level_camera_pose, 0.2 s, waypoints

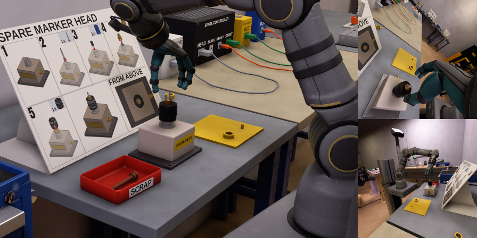R -1 380 1194, 0 100 0, 82 0 57, 54, tips 12 6 104, 20 72 105, 5 73 105. Base. Camera 536, 2 36 93, 100 -5 0
R500595548500600500582500557054t500500500i500500500m500500500 B500500500

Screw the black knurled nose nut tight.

R506585547500600500570500571054
